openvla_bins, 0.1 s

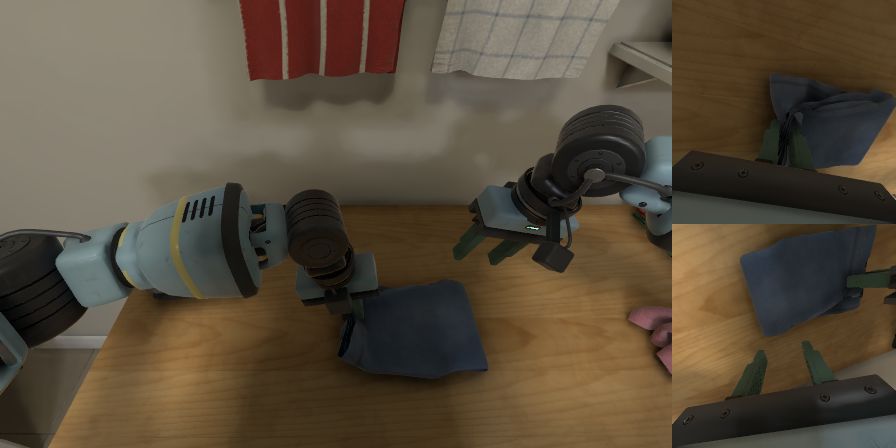R 216 45 481, -21 56 80, -98 -14 -15, 49. L 26 144 521, 24 67 70, 97 -18 -17, 13. Base. Head 0 45. Camera 521, 0 -71 -71

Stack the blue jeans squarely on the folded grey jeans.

128 128 128 128 128 128 114 128 127 127 128 128 128 17 128 128 128 128 128
